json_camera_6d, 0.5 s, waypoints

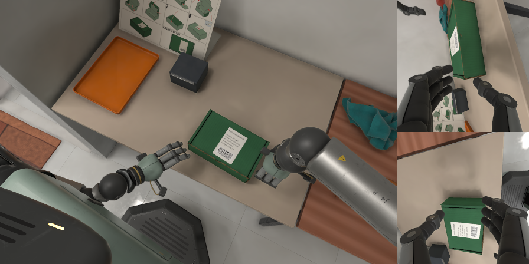R 226 97 797, 7 20 98, -50 86 -14, 72, tips 0 -46 145, 23 44 147, 0 44 147, -23 44 147. L -64 76 873, 77 -35 53, -35 46 81, 39, tips 0 29 145, 23 -27 147, 0 -28 146, -23 -28 147. Base. Camera 942, 2 -36 -93
{"right": {"position": [0.226, 0.097, 0.797], "rotation": [0.864, 0.477, -0.162, -0.499, 0.856, -0.136], "gripper": 0.072, "thumb": [0.000, -0.046, 0.145], "index": [0.023, 0.044, 0.147], "middle": [0.000, 0.044, 0.147], "ring": [-0.023, 0.044, 0.147]}, "left": {"position": [-0.064, 0.076, 0.873], "rotation": [0.528, 0.816, -0.234, -0.355, 0.463, 0.813], "gripper": 0.039, "thumb": [0.000, 0.029, 0.145], "index": [0.023, -0.027, 0.147], "middle": [0.000, -0.028, 0.146], "ring": [-0.023, -0.028, 0.147]}, "base": [0.000, 0.000, 0.000]}

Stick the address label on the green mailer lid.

{"right": {"position": [0.264, 0.116, 0.777], "rotation": [0.863, 0.477, -0.166, -0.499, 0.856, -0.138], "gripper": 0.079, "thumb": [0.000, -0.050, 0.145], "index": [0.023, 0.047, 0.147], "middle": [0.000, 0.047, 0.147], "ring": [-0.023, 0.047, 0.147]}, "left": {"position": [-0.094, 0.057, 0.871], "rotation": [0.530, 0.815, -0.233, -0.353, 0.462, 0.814], "gripper": 0.053, "thumb": [0.000, 0.036, 0.145], "index": [0.023, -0.034, 0.147], "middle": [0.000, -0.035, 0.146], "ring": [-0.023, -0.035, 0.147]}, "base": [0.000, 0.000, 0.000]}
